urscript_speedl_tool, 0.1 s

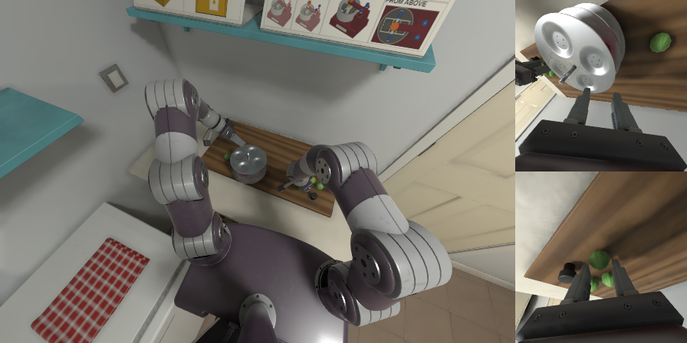R 219 719 380, 35 91 22, -53 -1 85, 39. L -84 591 544, 57 82 8, -52 28 81, 40. Base. Head 18 57. Camera 770, 0 84 54, 100 0 0

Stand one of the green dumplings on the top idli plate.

speedl(in_tool([0.004, -0.006, 0.018, 0.00, 0.00, 0.00]), a=5) # right
rq_move(148) # right
speedl(in_tool([0.000, 0.000, 0.000, 0.00, 0.00, 0.00]), a=5) # left
rq_move(148) # left
set_base([0.000, 0.000, 0.00])
set_head([0.00, 0.00])
